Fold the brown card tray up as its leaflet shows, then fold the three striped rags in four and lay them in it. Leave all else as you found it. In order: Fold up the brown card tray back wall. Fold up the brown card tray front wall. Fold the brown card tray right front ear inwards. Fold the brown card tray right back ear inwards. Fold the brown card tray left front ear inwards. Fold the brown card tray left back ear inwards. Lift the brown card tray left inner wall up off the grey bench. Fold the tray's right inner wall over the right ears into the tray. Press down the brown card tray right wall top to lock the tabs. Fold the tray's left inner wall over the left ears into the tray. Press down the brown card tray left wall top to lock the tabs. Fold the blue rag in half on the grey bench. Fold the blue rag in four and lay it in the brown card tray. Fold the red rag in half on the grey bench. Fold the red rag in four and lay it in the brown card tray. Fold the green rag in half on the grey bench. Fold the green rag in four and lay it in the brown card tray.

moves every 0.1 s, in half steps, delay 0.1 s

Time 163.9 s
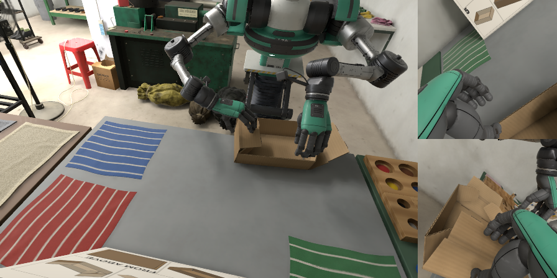C540 R538622413542590491589457483055t515512624i521582625m504582625r488582622l472584609e475590498 L573613377501600509512491599036t515479624i521427625m504428625r487427622l472425610e648574438

L494528498522496497500
L497534508520500497500
Rm500498501 L499532510520500499500
L499522508514500499500
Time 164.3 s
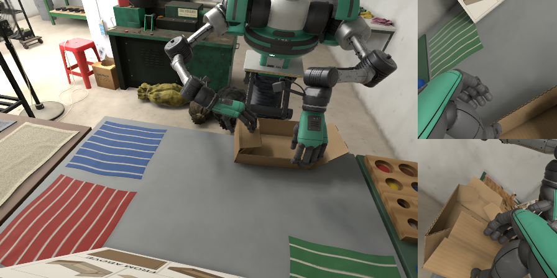C540 R538622413542590491589457483055t515512624i521582625m504582625r488582622l472584609e475590498 L572619377502597525508475596036t515479624i521427625m504428625r487427622l472425610e642575438

L500508502
hold
hold
hold
L500512504
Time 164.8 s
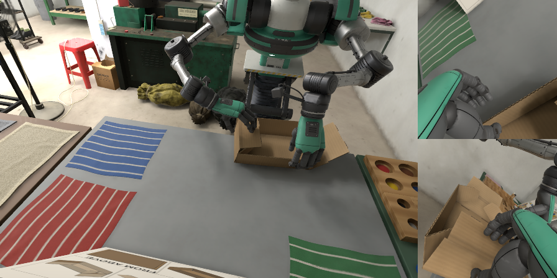C540 R538622413542590491589457483055t515512624i521582625m504582626r488582622l472584609e475590498 L572621378503596529508470595036t515479624i521427625m504428625r487427622l472425610e641575438

L501526510
L501534514
Rm500498500 L501532512502500500500
L501532512
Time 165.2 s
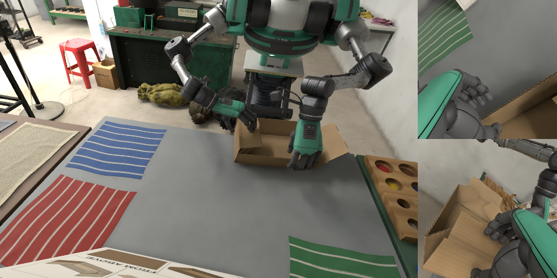C540 R538622413542590491589457483055t515512624i521582625m504582626r488582622l472584609e475590498 L572625379503596529508470595036t515479624i521427625m504428625r487427622l472425610e642577439

L501530510502500500500e506508502
L501520508
hold
hold
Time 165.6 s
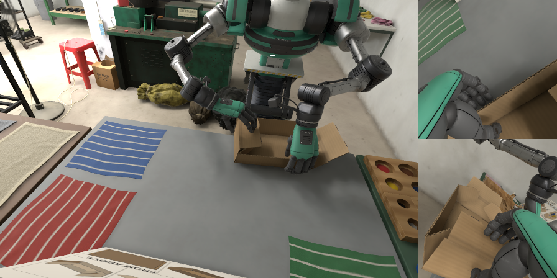C540 R538622413542590491589457483055t515512624i521582625m504582625r488582622l472584609e475590498 L572631381503595531508469595036t515479624i521427625m504428625r487427622l472425610e643579440

L500500500
Rm500499499
Lt500495500i500504500m500504500r500505500l500504500
hold
Rm500499500 Lt500495500i500504500m500504500r500505500l500504500
Lt500496500i500504500m500504500r500505500l500505500
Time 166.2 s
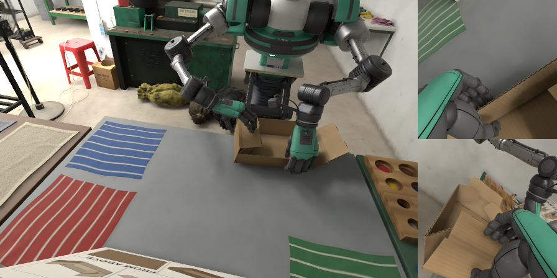C540 R538622413542590492589457483055t515512624i521582625m504582624r488582622l472584609e475590498 L572631382503595531508469595028t515474624i521431625m504431625r487432622l472429610e643579440

Rm500499501 Lt500496500i500504500m500504500r500505500l500505500
Lt500496500i500504500m500504500r500505500l500505500
Lt500496500i500504500m500505500r500505500l500506500
Lt500496500i500504500m500504500r500505500l500506500
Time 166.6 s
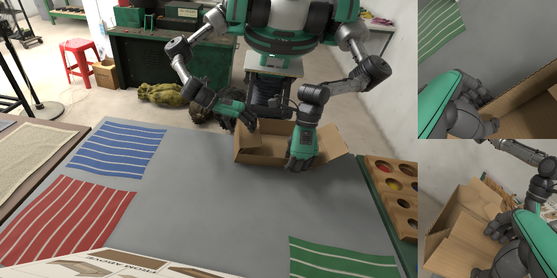C540 R538622413542590491589457483055t515512624i521582625m504582625r488582622l472584609e475590498 L572631382503595531508469595018t515470624i521436625m504436625r487437622l472435610e643579440

Lt500496500i500504500m500505500r500505500l500506500
Lt500496500i500504500m500505500r500505500l501506500
Lt500496500i500504500m500505500r500505500l501506500
Lt500495500i500504500m500505500r500505500l500506500
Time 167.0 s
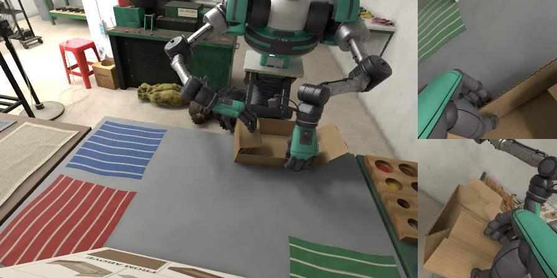C540 R538622413542590491589457483055t515512624i521582625m504582625r488582622l472584609e475590498 L572631382503595531508469595008t515465624i521441625m504442625r487444622l473443610e643579440

Lt500495500i500504500m500505500r500505500
Lt500495500i500504500m500505500r500500499
Lt500495500i500505500m500505500
Lt499500500i500505500m500500499
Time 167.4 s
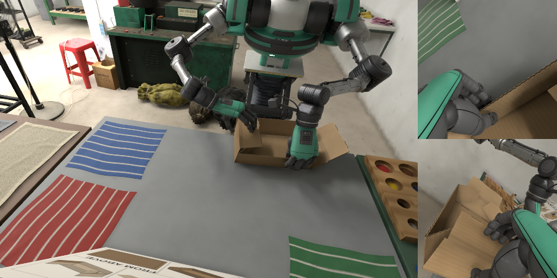C540 R538622413542590492589457483055t515512624i521582625m504582625r488582622l472584609e475590498 L572631381503595531508469595000t515461625i521445625m504446626r487445621l472446610e643579440

Lt500492497i500503499m500503498r501500500l501503499
Rm500498501 Lt502478491i499509496m501507497r501501500
Lt504466483i499515492m501510495r501503499
Lt505464480i499517491m501511494r500503499
Lr500503499
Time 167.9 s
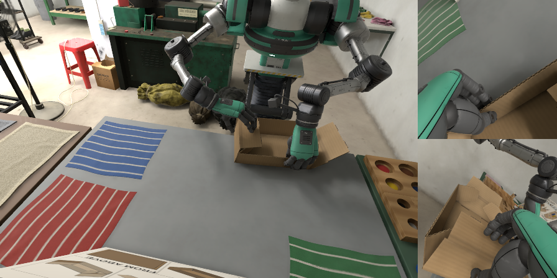C540 R538622413542590491589457483055t515512624i521582625m504582626r488582622l472584609e475590498 L572631382503595531508469595000t515459624i521447625m504447625r488446621l472447609e643579440

Rm500499500 Lt505465481l501503499
hold
Li503517492
hold
R498500500
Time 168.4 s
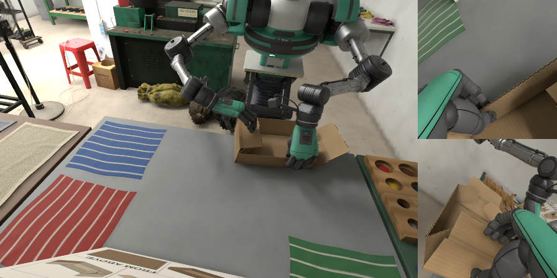C540 R538622413542590491589457483055t515512624i521582625m504582626r488582622l472584609e475590498 L572631382503595531509469595000t515459624i519447624m504447625r488446621l471448609e643579440

R488490503
R476480504500498500500m500499499
R460470503500496500500
R448470503500494500500
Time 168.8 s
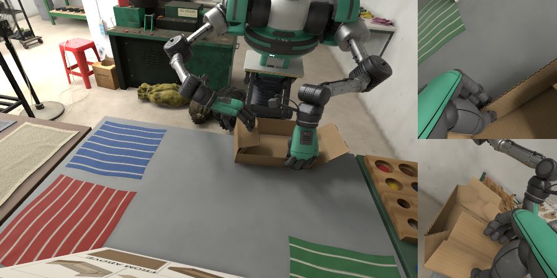C540 R536620413542590492589457483055t515512624i521582625m504581625r488582622l472584609e474589498 L572631382503595531509469595000t515459624i520447625m504447625r488446621l472448609e643579440

R436474500500492500500
R430484497502492500500i500500501m500501501
R426498497502490502500
R428508499500490502500
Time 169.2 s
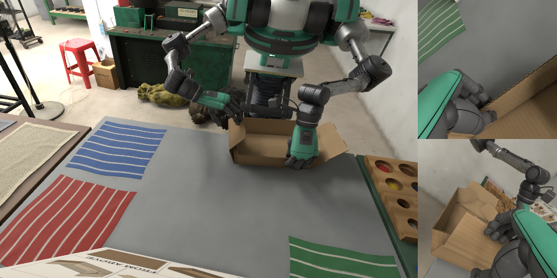C540 R523615413542590494589457487055t515512624i521582625m504581625r488582622l472584609e472585498 L572631381503595531508469595000t516459624i520447625m504447625r488447621l472448609e643579440

R436510500500492500500
R448508501500494500500 Lt504466481m501511495r500503499l500501500
R470506500
hold
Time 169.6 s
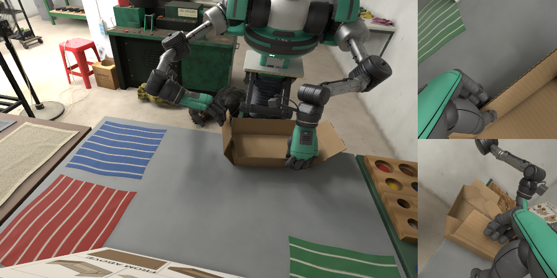C540 R510617413543590496590457492055t515512624i521582626m504582626r488582622l472584609e473584495 L572631381502595531508469595000t516458624i520446625m504447625r488447621l472449609e643579440

hold
R500498500 Ll500502499
hold
hold
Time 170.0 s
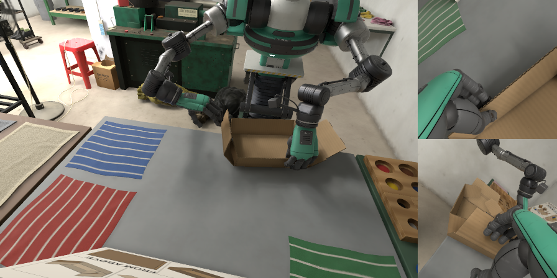C540 R509618413542591497590458493055t515512624i521582626m504582626r488582622l472584609e473584495 L572631381503595531508469595000t516458624i520446625m504447626r488448621l472449609e643579440

hold
R500498502
hold
Lt503466482m501511494
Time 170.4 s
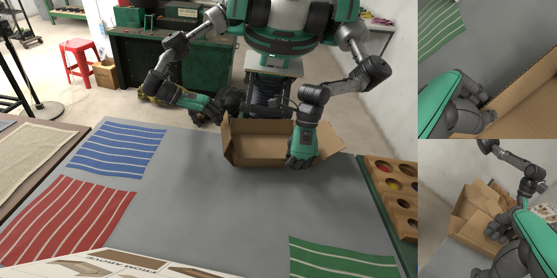C540 R509618414542591496590458493055t515512624i521582626m504582626r488582622l472584609e473583495 L572631382503595531508469595000t516458624i520446625m503448625r488448621l471450609e643579440

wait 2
R498500494500502500500 L497498488500504500500
R497500486 L493498478498508500500
R495500480500504500500 L490498471498510500500
R495498480500504500500 L490500471496508500500
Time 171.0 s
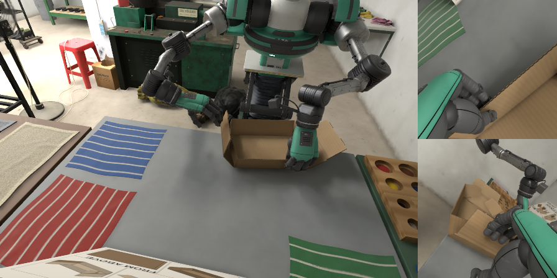C540 R508618412542591496590458492055t515512624i521582626m504582626r488582622l472584609e474583493 L571631379503595530512470595000t516458624i520446625m503448625r488448620l471450609e640578439

R497498482500504500500 L490498471496508500500
R497498482500504500500 L492498473496510500500t502466481
R495500482500506500500 L490498473498510500500
R495500480 L490500471498510500500
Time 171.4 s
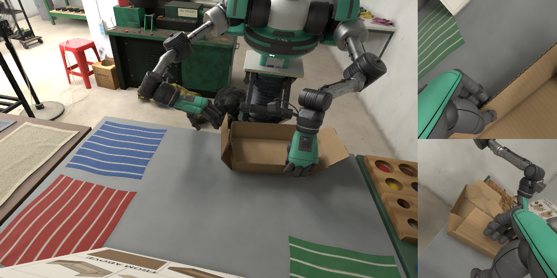C540 R507618408542591495590457489055t515512624i521582626m504582626r488582622l472584609e476583490 L570631373505596528518471594000t516458624i520446625m503448625r488448620l471450609e635576439

R495498480500504500500 L488498471496510500500
R495498480500504502500 L490498471496508500500
R495500482498506502500 L490498473496508500500
R495498484 L492500475496508500500
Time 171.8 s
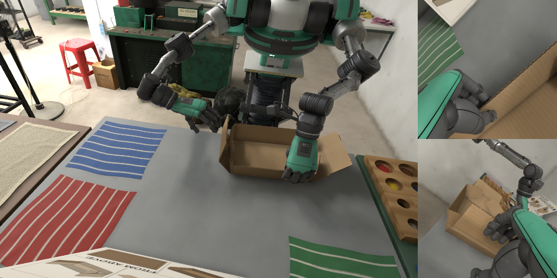C540 R507618404542591494590458486055t515512624i521582626m504582626r488582622l472584609e478582487 L567631367507596526524473593000t516458624i520446625m503448625r488448620l471450609e628574439

R497498490 L493498486498506500500t501467482i499519491r501502499
hold
L500500500
hold
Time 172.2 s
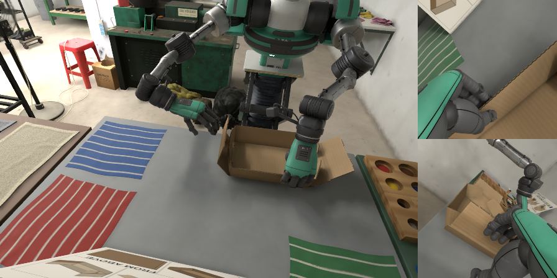C540 R506618402542591493589458485055t515512624i521582626m504582626r488582622l472584609e478581486 L566630364508596525527473592000t516458624i522446625m503448625r488448620l471450609e625572439

hold
L500504500
L500508500498500500500
L502508502492500501500
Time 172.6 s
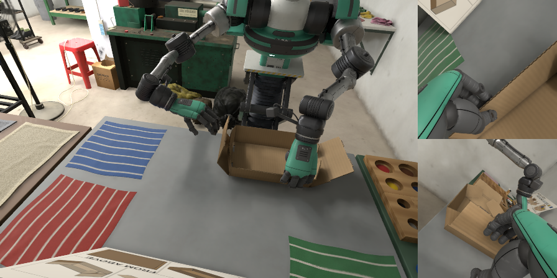C540 R506618402541591493589458485055t515512624i521582626m504582626r488582622l472584609e478581486 L566631364508596525527474593000t516458624i522446625m503448625r488448620l472450609e625573439

L502508506484500503500
L503508508482500503500
L503508510482500503500
L503510510480500503500
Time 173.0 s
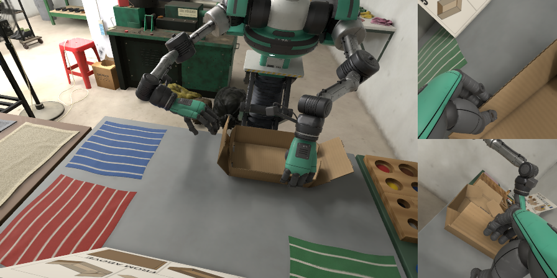C540 R506617402541591493589458485055t515512624i521582626m504582626r488582622l472584609e478581486 L566631364506598516528483594000t516458624i522446625m503448625r488448620l471450609e632576439

L503510510478498503500e546514503
L503510512478498503500t500467482m502511494r500502499l502501500
L503510510478500503500
L503510510480500503500
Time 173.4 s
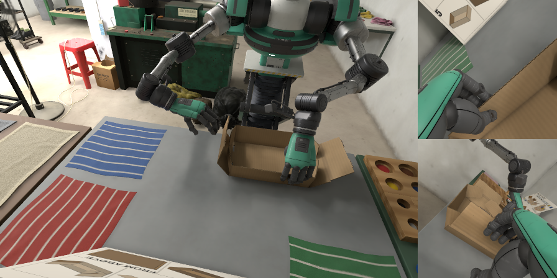C540 R506617402541591493589458485055t515512624i521582626m504582626r488582622l472584609e478581486 L567631366504600499528500596000t516458624i522446625m503448625r488448621l472449609e642579440

R500500498 L503510510482498503500
L503510510482498503500
L503510510480500503500
L503512510480500503500
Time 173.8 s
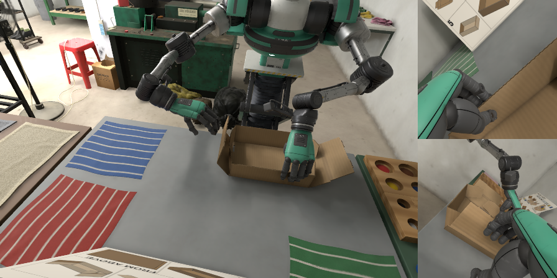C540 R506618402542591493589458485055t515512624i521582626m504582626r488582622l472584609e478581486 L567631367501599486528513595000t516458624i523446625m503448625r488448621l472448610e648582441

L503512508480498503500
L503512508482498503500
L503512508482498503500
Lt499468482i497520490m502512493l502504499
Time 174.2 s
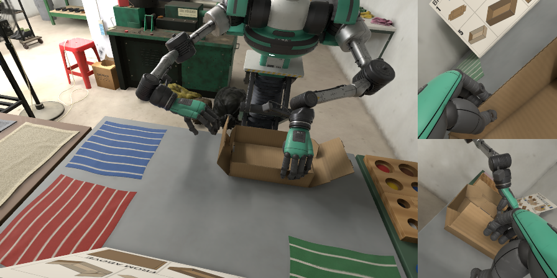C540 R506617402542591493589458485055t515512624i521582626m504582626r488582622l472584609e478581486 L567631368499596472528527592000t516458624i523446625m503448625r488448621l472448610e651585443

L502510502
hold
Lt500468483m504513492l503505498
hold
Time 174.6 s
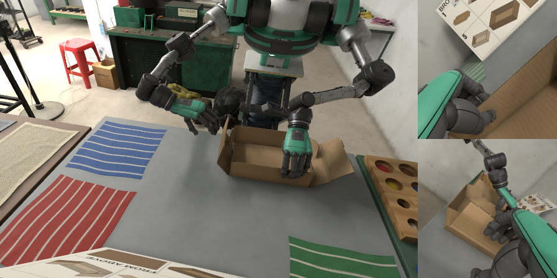C540 R506618402541591493589458485055t515512624i521582626m504582626r488582622l472584609e478581486 L567631368499595469528530591000t515458624i520446625m501448625r488447621l471447610e652585443

R510498495 L504512500
R527494488500498500500 L504514500
R541490485 L504516500500498500500
R545488487500498500500
